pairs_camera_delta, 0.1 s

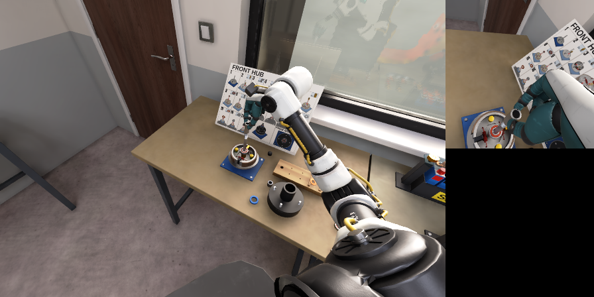R 88 -89 676, -21 72 67, -31 -69 65, 5, tips 16 32 125, 16 61 126, 6 44 68, -10 41 61, -21 40 55. Base. Head -27 46. Camera 653, 0 -68 -73

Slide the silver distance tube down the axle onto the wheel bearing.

position x=+0 y=+5 z=+5 rotation rx=+0.0 ry=-0.1 rz=+0.1 grip=-5 thumb thumb_x=+1 thumb_y=+4 thumb_z=-1 index index_x=+1 index_y=-5 index_z=-1 middle middle_x=+0 middle_y=+0 middle_z=+0 ring ring_x=+0 ring_y=+0 ring_z=+0 little little_x=+1 little_y=-1 little_z=+0 | base forward=+0 left=+0 turn_left=+0.0
